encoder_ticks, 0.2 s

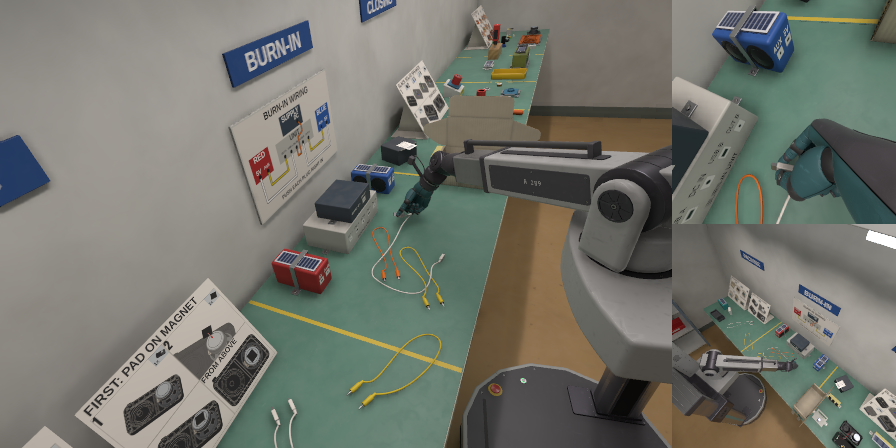R joints 52 72 104 31 -55 47, 537 -414 46, 63 55 -54, 6 -73 -68, 0, tips 12 45 121, 16 64 122, 7 33 71, -8 29 64, -17 30 56. Torso joints 702. Base. Camera 373 633 785, 29 -76 -58, -96 -25 -15
2638,2869,104,2404,1426,2583,0,12,45,121,16,64,122,7,33,71,-8,29,64,-17,30,56,702,0,0,2048

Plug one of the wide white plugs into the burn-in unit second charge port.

2622,2855,75,2350,1556,2506,0,15,62,113,18,49,119,7,32,71,-9,29,63,-17,31,57,702,0,0,2048
